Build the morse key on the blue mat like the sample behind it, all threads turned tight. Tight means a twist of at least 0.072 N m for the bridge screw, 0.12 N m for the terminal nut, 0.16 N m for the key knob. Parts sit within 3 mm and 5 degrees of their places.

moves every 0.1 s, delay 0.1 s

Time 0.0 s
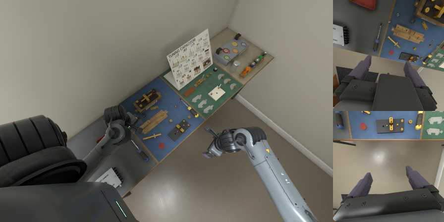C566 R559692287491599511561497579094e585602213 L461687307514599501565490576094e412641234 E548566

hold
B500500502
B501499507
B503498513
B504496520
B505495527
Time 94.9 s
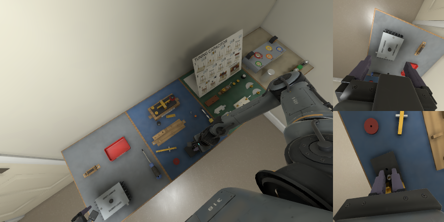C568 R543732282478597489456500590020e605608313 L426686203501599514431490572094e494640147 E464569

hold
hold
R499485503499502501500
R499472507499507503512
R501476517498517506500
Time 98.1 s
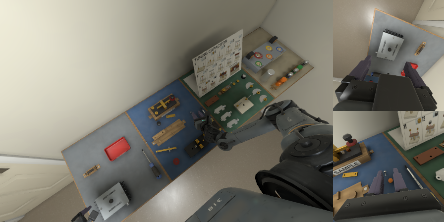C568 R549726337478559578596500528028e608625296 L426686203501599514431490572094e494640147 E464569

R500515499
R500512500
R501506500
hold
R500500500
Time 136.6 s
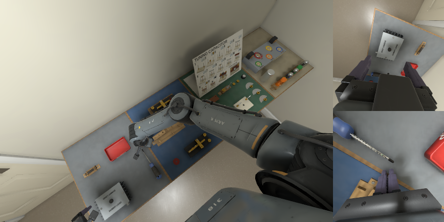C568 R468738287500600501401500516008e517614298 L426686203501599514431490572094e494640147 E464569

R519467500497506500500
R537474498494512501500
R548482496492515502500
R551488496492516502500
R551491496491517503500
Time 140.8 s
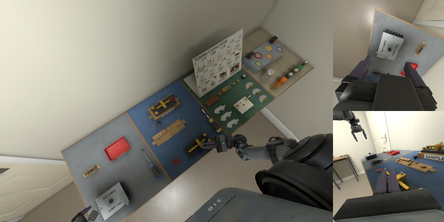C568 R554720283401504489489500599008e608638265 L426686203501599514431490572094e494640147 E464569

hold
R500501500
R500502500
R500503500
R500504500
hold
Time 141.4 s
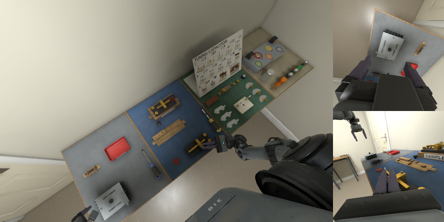C568 R554721283401504489489500599008e607639265 L426686203501599514431490572094e494640147 E464569

hold
hold
R500502500
R500503500
R500502500
hold
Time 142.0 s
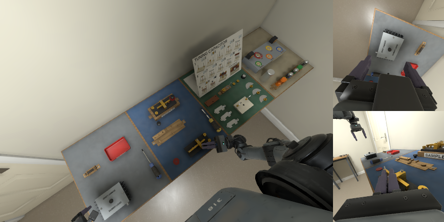C568 R554723283401504489489500599008e605640264 L426686203501599514431490572094e494640147 E464569

hold
R500501500500500500510
R500501500500500500508
hold
hold
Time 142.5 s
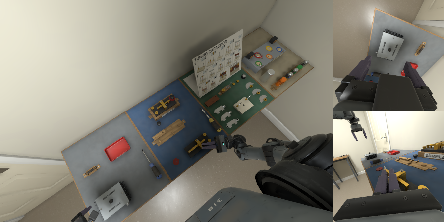C568 R554723283401503489489500599016e605640264 L426686203501599514431490572094e494640147 E464569

hold
hold
hold
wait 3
R499494501501498496500
R497485501501497493500
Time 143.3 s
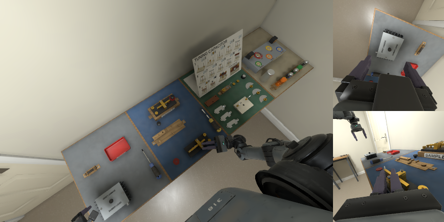C568 R553723283401504489489500599016e605640264 L426686202501599514431490572094e494640147 E464569

R498483501501496492500e527468547
R500491499502495490500e521464554
R501498497502495487500e513463552
R501500497502494485500
R501501498504492482500
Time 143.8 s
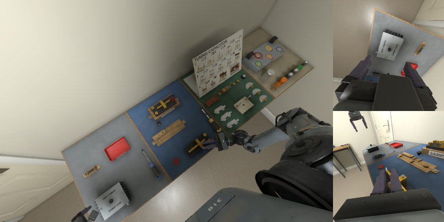C568 R552717282405524481481500598016e616624287 L426686203501599514431490572094e494640147 E464569

R501502498506491479500
R501502498506490478500
R501502497507489479500
R500502498508489479500
R500502499508490479500
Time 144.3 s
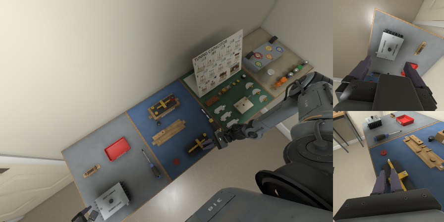C568 R553719281426560472464499593016e617602309 L426686203501599514431490572094e494640147 E464569

R501501500509490479500e501480509
R501501500510490480500e502488504
R501502500511490480500
R502502501511490480500
R501501502512490481500
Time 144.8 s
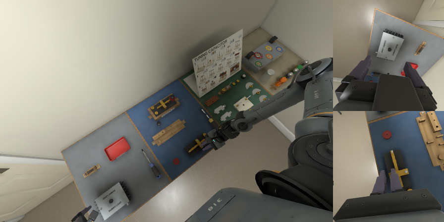C568 R554719281460588475447500585016e617593314 L426686203501599514431490572094e494640147 E464569

R501501503514490481500
R501501503514490482500
R501502503514491483500
R500506503512493487500
R499510502508495492500
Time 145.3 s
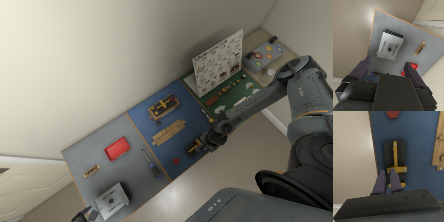C568 R554720282495600495432500574016e605597319 L426686203501599514431490572094e494640147 E464569

hold
R501502500
hold
hold
hold
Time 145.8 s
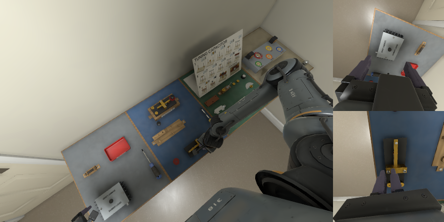C568 R554722283500600500430500572016e599601320 L426686203501599514431490572094e494640147 E464569

hold
hold
R500504500500500499500
R500508500
R500509499
R500507499
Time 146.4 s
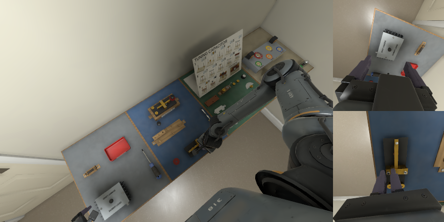C568 R554725283501600500430500572016e598602320 L426686203501599514431490572094e494640147 E464569

R500504500
hold
hold
hold
R500500500500500500484
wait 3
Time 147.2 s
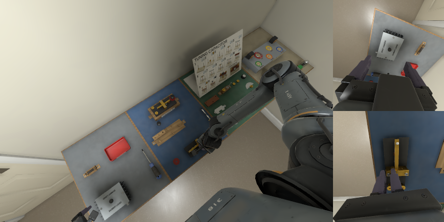C568 R554726283501600500430500572016e597603320 L426686203501599514431490572094e494640147 E464569

hold
hold
R500500500500513500500
R500500500500535500500
R500500500500550500500
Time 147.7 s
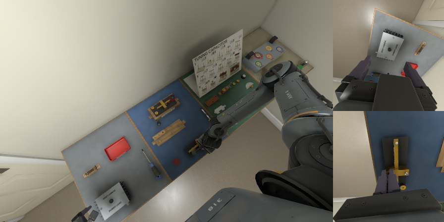C568 R554726283501600500436500577007e598603320 L426686203501599514431490572094e494640147 E464569

R500500500501554500500
R500500500501554500500
R500500500500555500500
R500500499500555500500
R500500499500554500500
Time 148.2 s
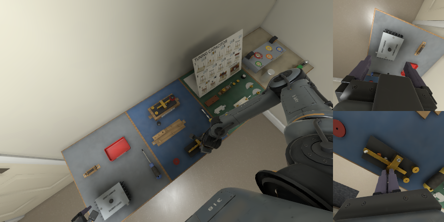C568 R554726283500600500531500595007e605606314 L426686203501599514431490572094e494640147 E464569

R500500499500554500500e507503493
R500500499501555500500
R500500499500555500500
R500500499500554500500
R500499499500555500500
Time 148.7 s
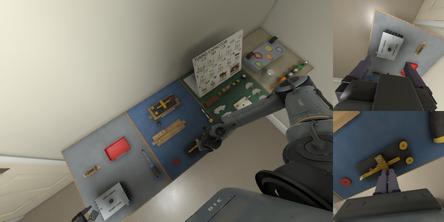C568 R554726283500600500598500521007e610609310 L426686203501599514431490572094e494641147 E464569

R500499499500555500500
R500499499500554500500e505503494
R500499499500554500500
R500499499500555500500
R500499499500555500500
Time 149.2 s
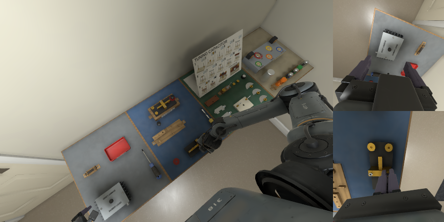C568 R554726283500600500568500426007e613611305 L426686203501599514431490572094e494641147 E464569

R500499499500555500500
R500499499500555500500e505503493
R500499500500555500500
R500499500500555500500
R500499500500554500500
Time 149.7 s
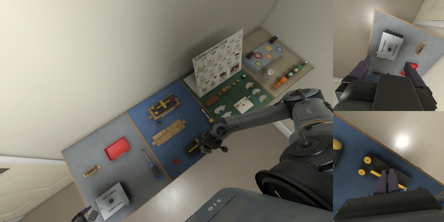C568 R554726283500600500470500405007e617613300 L426686203501599514431490572094e494640147 E464569

R500499500500554500500
R500499500500555500500e504504491
R500499500500555500500
R500499500500555500500
R500499500500555500500
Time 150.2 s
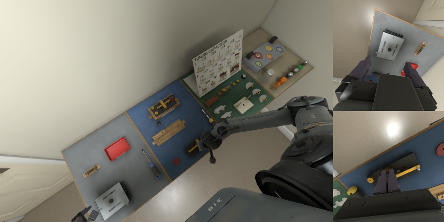C568 R554726283500600500402500478007e620615294 L426686203501599514431490572094e494640147 E464569

R500499500500549500500
R500499500500538500500
R499499500500531500500e506510477
R498499500500529500500e509518456
R498499500500530500500e508524434
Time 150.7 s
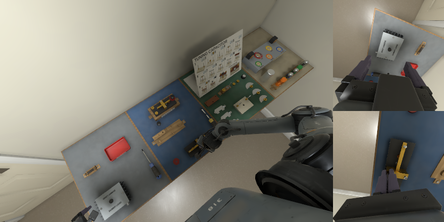C568 R554726283500600500418500558007e623619285 L426686203501599514431490572094e494641147 E464569

R498499500500532500500e501526422
R499499500500534500500e492523421
R501499500500527500500e488516441
R501499500500513500500
hold
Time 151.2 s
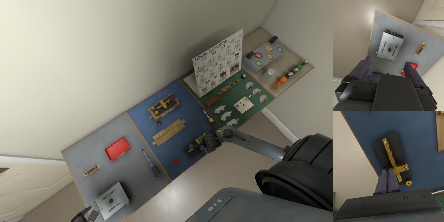C568 R554726283500600500463500593007e623630249 L426686202500599514431490572094e494640147 E464569

hold
hold
R501499500500499499510
R501499500500499499507
hold
hold
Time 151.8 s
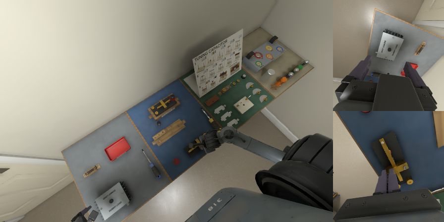C568 R554726283500600500466500594007e622631248 L426686203501599514431490572094e494640147 E464569

hold
hold
R499500500500487500500e499500498
R500500500500465500500e499500497
R500501500500450500500e503497510
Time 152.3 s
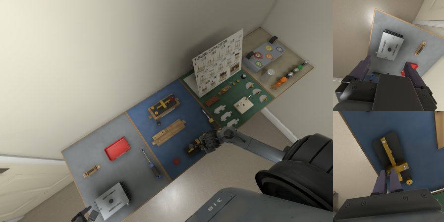C568 R554726283501600500458500591014e622631247 L426686203501599514431490572094e494640147 E464569

R500500500500446500500
R500499501500445500500
R500500501499445500500
R500500500499446500500
R500500499499446500500
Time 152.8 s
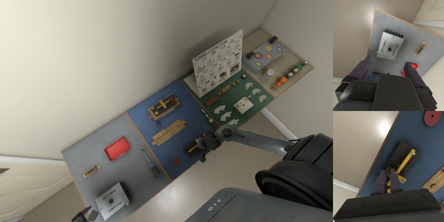C568 R554726283500600501401500513014e625627263 L426686203501599514431490572094e494640147 E464569

R500500499499446500500
R500500500500446500500
R500500500500445500500
R500500500499445500500
R500500500499446500500
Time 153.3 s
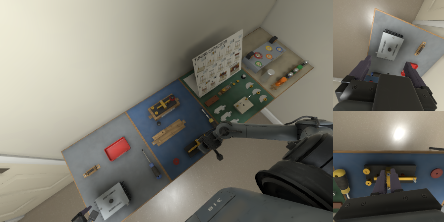C568 R554726282501600501439501421014e625621280 L426686203501599514431490572094e494640147 E464569

R500500500500446500500
R500500500500446500500
R500500500500445500500
R500500500499445500500
R500500500499445500500
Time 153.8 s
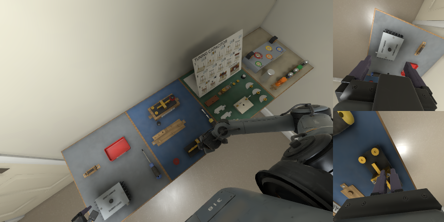C568 R554726283500600500538500407014e622617290 L426686203501599514431490572094e494640147 E464569

R500500500500446500500
R500500500500446500500
R500500500500445500500
R500500501500445500500
R500500500499446500500
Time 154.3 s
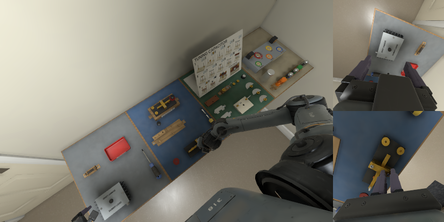C568 R554726283501600500599499486014e619614297 L426686203501599514431490572094e494640147 E464569

R499499500499445500500
R500500500500445500500
R500500500500446500500
R500500499499446500500
R500500500499445500500
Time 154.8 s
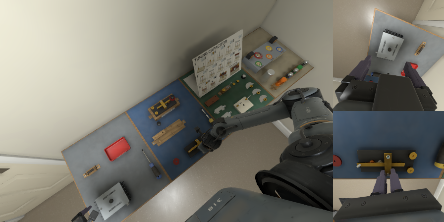C568 R554726283501600500562499579014e615612302 L426686203501599514431490572094e494640147 E464569

R500500500500445500500
R500500500500445501500
R500500500499446500500e490493513
R500500500500446500500
R499500501500458500500
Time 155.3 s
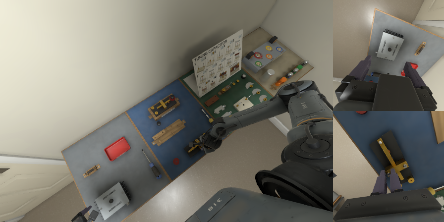C568 R555726282501600500463500593014e611609308 L426686202501599514431490572094e494640147 E464569

R501500499499479500500
hold
R500500500500500500500
hold
hold
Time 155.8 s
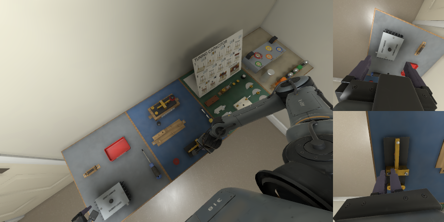C568 R554726283500600500430500571014e610608310 L426686203501599514431490572094e494640147 E464569

R500500500500500500485
hold
hold
hold
hold
hold
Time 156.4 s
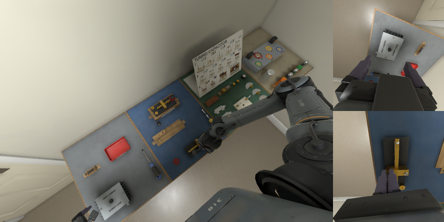C568 R554726283500600500430500572007e610608310 L426686203501599514431490572094e494641147 E464569

R500500500500513500500
R500500500500535500500
R500500500500550500500
R500500500500554500500
R500500500500554500500
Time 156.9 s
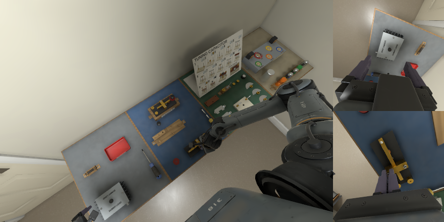C568 R554726283500600500479500598007e612609308 L426686203501599514431490572094e494640148 E464569

R500500500500555500500
R500500500500555500500
R500500500500555500500
R500500501500555500500
R500500501500554499500e504504494
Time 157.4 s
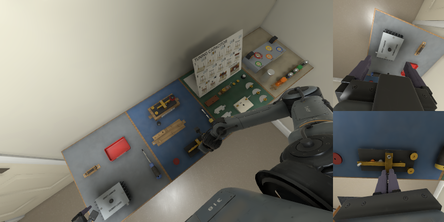C568 R554726282500600500574500567007e615612303 L426686202501599514431490572094e494640148 E464569

R500500501500555499500
R500500501501555500500
R500500501501555500500
R501500501500554499500
R501500501500554499500
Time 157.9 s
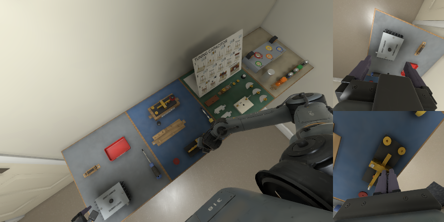C568 R554726282500600500595500469007e618614298 L426686202501599514431490572094e494640147 E464569

R501500501501555500500
R501500501501555500500
R501500501500555499500
R501499501500554499500e504505489
R501499500500554500500
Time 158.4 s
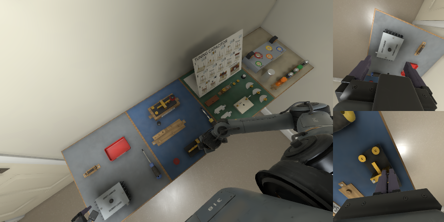C568 R554726283500600500521500402007e621617291 L426686202501599514431490572094e494640147 E464569

R501499500500555500500
R501499500500555500500
R501499500500554500500
R501499500500554499500
R501499500500555499500
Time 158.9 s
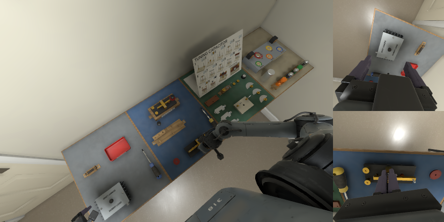C568 R554726283500600500426500432007e624620282 L426686203501599514431490572094e494640147 E464569

R501499499500555500500
R501499499500555500500e502509473
R500499499500554500500
R500499499500554500500
R499499499500555500500e493514453
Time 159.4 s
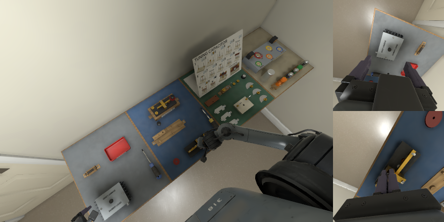C568 R554726283500600500405500530007e626625267 L426686203501599514431490572094e494640147 E464569

R499499500500555500500e487516441
R499499500500554500500
R500499500500542500500
R500499500500520500500
hold
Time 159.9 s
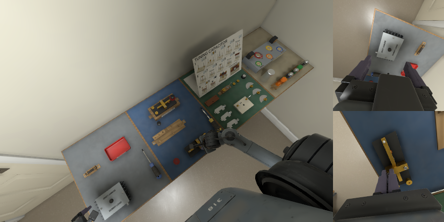C568 R555726283500600500464500593007e619632240 L426686202500599514431490572094e494640147 E464569

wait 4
R499499500
hold
hold
R499498500500500500510
R499498500500500500507
hold
hold
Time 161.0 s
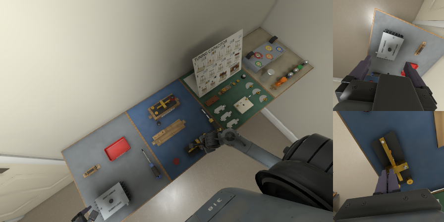C568 R555726283500600500465500594007e618633239 L426686203501599514431490572094e494640147 E464569

R500499500
hold
R501501499500488500500e500500501
R500500500500466500500e503499508
R500500500500450500500
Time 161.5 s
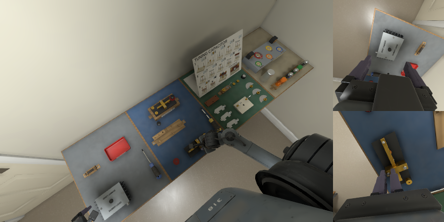C568 R554726283500600500458500591014e618633238 L426686203501599514431490572094e494641147 E464569

R500500501500446500500
R501500501500446500500
R500500500499445500500
R500500499499445500500
R500500500500446500500
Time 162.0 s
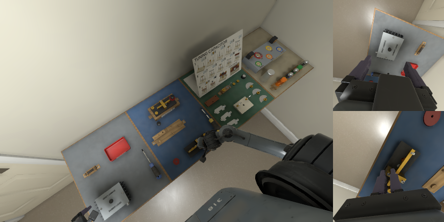C568 R554726282500600500401500513014e625628259 L426686202501599514431490572094e494640147 E464569

R500500500500446500500
R500500500499446500500
R500500500499446500500
R500500500500446500500
R500499500500446500500
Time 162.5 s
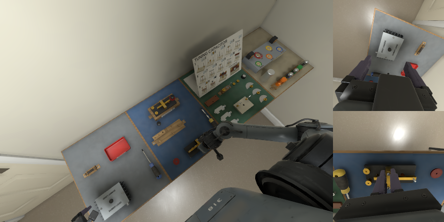C568 R554726282500600500439500421014e625622277 L426686203501599514431490572094e494640147 E464569

R499499500499445500500
R499500500499445500500
R500500500500446500500
R501500500500446500500
R500500500500445500500
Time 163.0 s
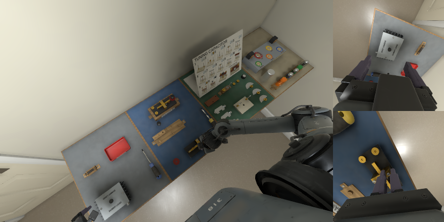C568 R554726283501600500538500407014e622618289 L426686203501599514431490572094e494640147 E464569

R500500500500445500500
R499500500499446500500
R499500500499446500500
R500500500500445500500
R501500500500445500500
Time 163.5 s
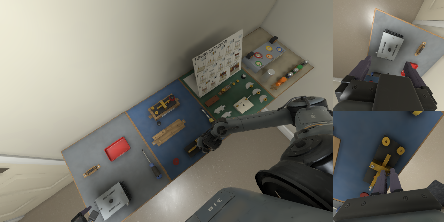C568 R554726283501600500599499486014e619615296 L426686203501599514431490572094e494640147 E464569

R500500500500445500500
R499500500499445500500
R500500500499446500500
R500500500500446501500
R500499500500445500500
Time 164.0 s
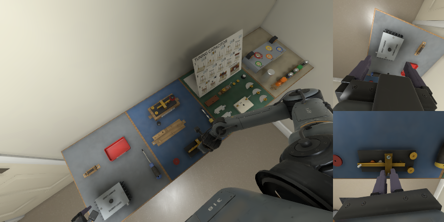C568 R554726283501600500562500579014e616612302 L426686203501599514431490572094e494640147 E464569

R500500500500445500500
R500500500499446500500
R501500500499446500500e490493513
R500500500500445500500
R500500501500457500500
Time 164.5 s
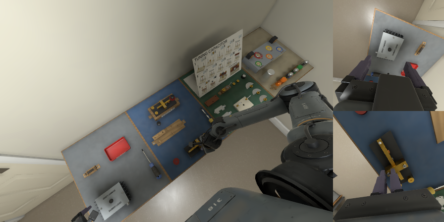C568 R554726282500600500463500593014e612609307 L426686202501599514431490572094e494640147 E464569

R500500499500480500500
hold
hold
R500500500500500500500
hold
hold
